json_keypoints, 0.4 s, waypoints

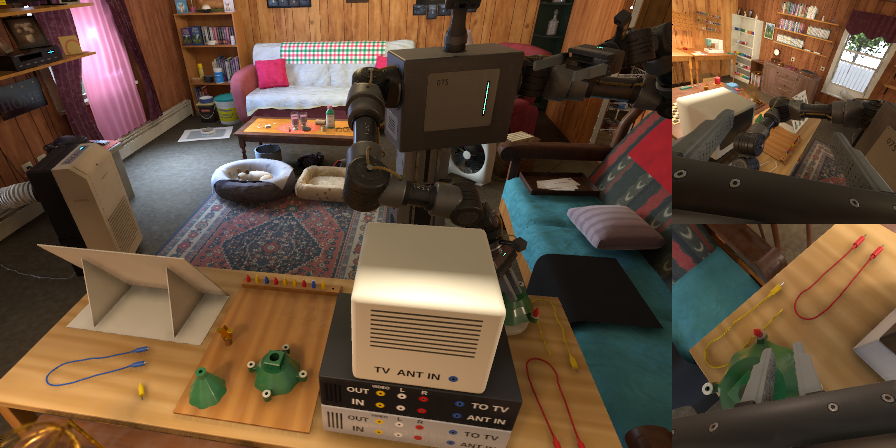R 565 -5 903, 46 37 -81, 64 -77 1, 22. L 382 99 1391, 12 -98 -13, -99 -12 0, 110. Camera 1217 -547 1600, -83 13 -54, 17 98 -3
{"right": {"points": [510.1, -49.8, 999.6, 552.0, 10.9, 902.7, 578.4, -21.2, 903.0]}, "left": {"points": [367.3, 216.6, 1407.6, 317.1, 90.7, 1391.2, 446.2, 106.4, 1391.7]}}

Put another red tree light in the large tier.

{"right": {"points": [458.5, -196.8, 980.7, 507.1, -141.2, 883.8, 529.8, -176.2, 884.1]}, "left": {"points": [367.1, 216.1, 1407.7, 317.2, 90.2, 1391.2, 446.3, 106.1, 1391.7]}}
